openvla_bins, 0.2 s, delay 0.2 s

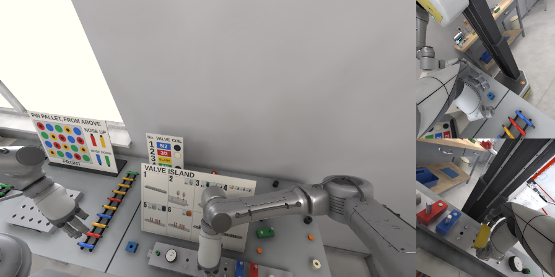R 15 409 560, 0 73 69, -18 67 -72, 59, tips 12 14 134, 26 88 135, 7 88 135, -12 47 60. L -416 273 533, 0 73 69, -85 -36 38, 45, tips 14 -20 134, 26 -81 136, 6 -81 135, -11 -44 71. Base. Head 11 43. Camera 767, 0 -73 -69

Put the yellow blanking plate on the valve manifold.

128 128 128 128 128 128 108 128 128 128 128 128 128 127 128 128 128 128 128 128 128 128 128 128 128 110 128 128 128 128 128 128 128 128 128 128 128 128 128 128 128 128 128
